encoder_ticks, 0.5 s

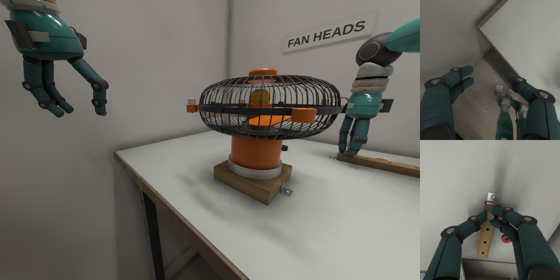R joints 108 55 -86 64 99 -80 48, 638 -252 35, 1 0 -100, 96 -28 1, 6, tips 0 -14 145, 12 11 146, -12 7 147. L joints 107 110 -73 134 -87 80 -24, 405 358 149, 26 10 -96, 27 -96 -2, 58, tips 0 38 146, 12 -37 147, -12 -37 146. Torso joints 408. Base. Head 15 16. Camera 189 24 164, 93 25 -27, 26 -97 0
3274,2678,1065,2775,3180,1136,2589,6,0,-14,145,12,11,146,-12,7,147,3266,3303,1212,3576,1063,2962,1778,58,0,38,146,12,-37,147,-12,-37,146,408,0,0,2048,2219,2229

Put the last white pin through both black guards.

3273,2677,1064,2775,3180,1136,2589,0,0,-7,143,12,5,145,-12,4,145,3266,3303,1212,3575,1063,2963,1778,59,0,38,146,12,-37,147,-12,-37,146,408,0,0,2048,2219,2229
